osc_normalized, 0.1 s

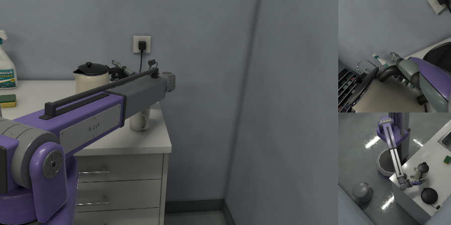R 234 707 1055, -96 -28 -8, -27 96 -7, 0, tips 64 96 80, 22 57 98, 5 58 104, -12 54 99, -29 56 89. Camera 237 -609 1585, 16 88 -45, 99 -15 6

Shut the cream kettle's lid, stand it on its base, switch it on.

[0.000, -0.004, 0.000, 0.000, 0.000, 0.000, 1.00, 0.000, 0.000, 0.000, 0.002, -0.027, -0.023, 0.000, -0.028, -0.025, 0.002, -0.025, -0.026, 0.000, 0.000, 0.000]
